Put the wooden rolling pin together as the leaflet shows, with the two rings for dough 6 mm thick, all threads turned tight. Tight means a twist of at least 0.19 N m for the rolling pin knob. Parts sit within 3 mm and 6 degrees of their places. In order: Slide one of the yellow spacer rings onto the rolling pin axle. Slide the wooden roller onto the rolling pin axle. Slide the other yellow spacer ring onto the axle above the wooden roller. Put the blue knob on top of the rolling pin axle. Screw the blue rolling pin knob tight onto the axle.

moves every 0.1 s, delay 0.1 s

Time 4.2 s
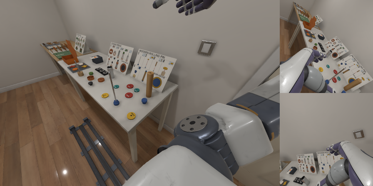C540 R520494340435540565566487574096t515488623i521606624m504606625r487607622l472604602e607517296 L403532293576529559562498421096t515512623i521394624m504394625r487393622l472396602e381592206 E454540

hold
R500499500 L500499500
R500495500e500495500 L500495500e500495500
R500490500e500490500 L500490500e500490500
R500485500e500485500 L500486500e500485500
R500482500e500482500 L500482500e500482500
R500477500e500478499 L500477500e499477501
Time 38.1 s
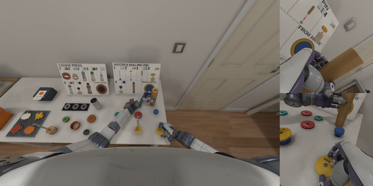C555 R539692294455589492482499598033t516514613i515579613m506544572r490541564l478539558e616611222 L528662355600500501501500400046t515487625i521425626m504426625r488425622l472425609e447632264 E500554

Rm500500497l501500498 Li500506500r500500499l500505500
Rr500501498 Lt500494499i500503499m500502499r500501499l500503500
Lt501486498i500504498m500504499r500502499
Lt501480497i500507498m500506499r500502500
Li500509498l501501500
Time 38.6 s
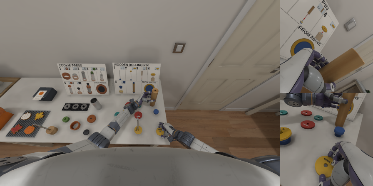C555 R539692294455589492482500598032t516514611i516579611m506544569r490541561l479539556e616611222 L528662355600500501501500400044t515486624i521428625m504427625r488427621l472430609e447632264 E500554

R500499500 L500497500t501481497i500510498m500505499l501502500
R500496500 L500489499500501500500i500511498r500503499
R500489500t499505499m500500499l500501499 L498476496500503500500
R500480501t500506499i500495499r500501499 L494459488500506500500i500510498e451497504
R499468503500499501500t500507499i500494499m500500498r500501498l500501498 L489450479500509500500e434490510
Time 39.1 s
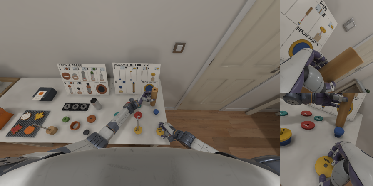C555 R539690294456589492482500598032t515514611i516579611m506544569r490541561l479540555e617609221 L527657354600500498498500400042t515485624i521428625m504427625r488427621l472431609e438632263 E500554

R499455508500498501500i501493498m500500498 L486447472500511499500e431483512
R499445512500497501500t501508499i501492498m500500498r499500498l500500498 L485449470500511499500e437477514
R500441514499496502500t501509498m500500498 L485449469500511499500e440470517
R501441514499496502500t501510498i501491498m500501498r500501498l500501499 L484450469500510500500e443464519
R501442515499496502500 L482451468500510500500e447460517
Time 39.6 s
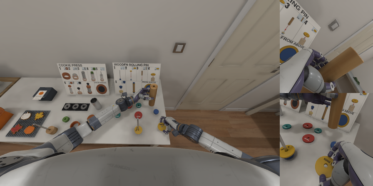C555 R539668298454588490479500598032t515514611i515579611m506544566r490542559l478541553e625600227 L521634341599500483483500401042t515485624i521428625m504427625r488427621l473431609e412623269 E500554

R500442516500496502500 L481452467501510500500e452458515
R500442518500495503500t500511498m500500498r500501498l500500499 L480453466501510499500e458458511
R500443519499495503500 L480453466500510499500e461457508
R501444522499496502500 L481454465500510499500e465457505
R500446523499496502500 L481454465501511500500e468457503
